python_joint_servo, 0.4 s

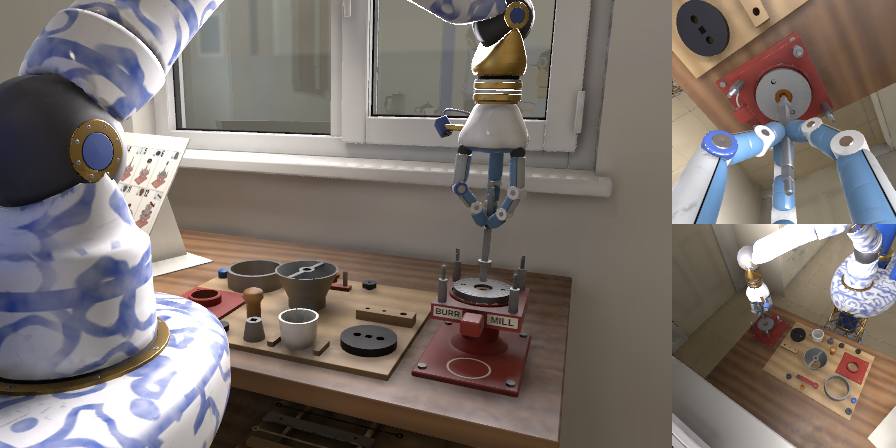R joints 1 42 -47 85 32 67 5, 505 -269 192, 0 1 -100, 52 -86 0, 2, tips 0 -8 146, 9 5 146, -9 5 146. Torso joints 530. Camera -244 -387 352, 89 41 -23, 42 -91 0
arm.servo_j([0.025, 0.739, -0.816, 1.478, 0.565, 1.173, 0.093])
arm.gripper.move(0.002)
arm.move_thumb(0.000, -0.008, 0.146)
arm.move_index(0.009, 0.005, 0.146)
arm.move_middle(-0.009, 0.005, 0.146)
torso.move(0.530)

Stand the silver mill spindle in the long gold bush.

arm.servo_j([0.019, 0.737, -0.818, 1.491, 0.566, 1.158, 0.096])
arm.gripper.move(0.011)
arm.move_thumb(0.000, 0.008, 0.136)
arm.move_index(-0.014, -0.006, 0.129)
arm.move_middle(0.014, -0.007, 0.129)
